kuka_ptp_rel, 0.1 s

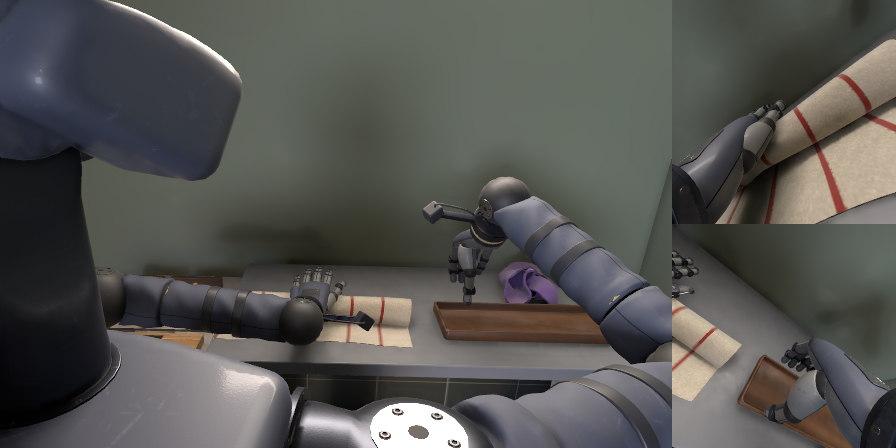R joints 82 63 -63 96 72 -77 26, 596 -350 954, 0 0 -100, 100 8 0, 69, tips 15 5 125, 21 88 126, 4 89 125, -12 89 122, -27 90 109. L joints 79 4 -95 90 10 -88 96, 621 -82 844, 53 2 -85, -85 -6 -53, 30, tips 57 -104 74, 27 -144 97, 4 -153 102, -17 -145 97, -39 -121 88. Torso joints 556. Base. Camera -140 -194 1320, 94 11 -33, 12 -99 2

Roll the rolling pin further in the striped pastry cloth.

R: PTP_REL {A1 0.01, A2 0.02, A3 0.01, A4 0.05, A5 -0.01, A6 -0.01, A7 0.03}
R: GRIP(68.5)
L: PTP_REL {A1 -0.54, A2 0.02, A3 -0.04, A4 2.52, A5 -0.52, A6 -2.52, A7 0.46}
L: GRIP(29.5)
L: SET_thumb({thumb_x -0.2, thumb_y -1.0, thumb_z -0.3})
